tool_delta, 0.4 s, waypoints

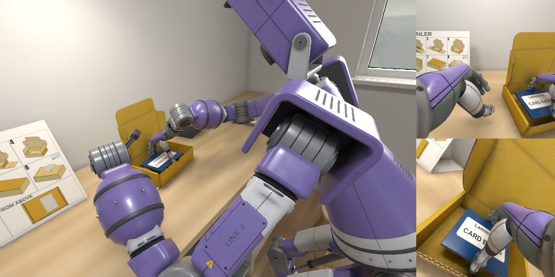R -207 462 753, -2 100 1, -88 -2 47, 96, tips 15 -12 123, 21 104 125, 4 104 125, -12 103 122. L -281 375 554, 13 81 57, 91 13 -39, 32, tips 15 -23 124, 24 -70 125, 6 -70 125, -10 -40 66. Base. Camera 516, -2 45 89, 100 4 0

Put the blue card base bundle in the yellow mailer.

R500499534500500500491t499515504i500492503m500494501r500500500 L500500500500500501501t500500500i500500500m500499500r500500500 B500500500
